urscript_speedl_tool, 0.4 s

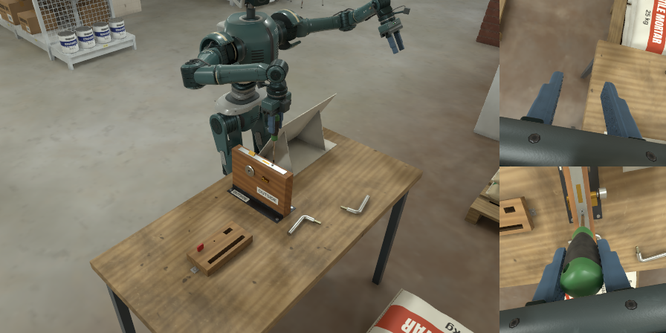R 89 756 1228, 0 100 0, 63 0 77, 33. L 639 666 1718, 41 82 -39, -69 0 -72, 43. Base. Camera 1131, 0 60 80, 100 0 0

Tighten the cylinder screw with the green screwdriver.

speedl(in_tool([0.014, 0.002, 0.004, 0.00, 0.00, 0.00]), a=5) # right
rq_move(254) # right
speedl(in_tool([0.000, 0.000, 0.000, 0.00, 0.00, 0.00]), a=5) # left
rq_move(155) # left
set_base([0.000, 0.000, 0.000])
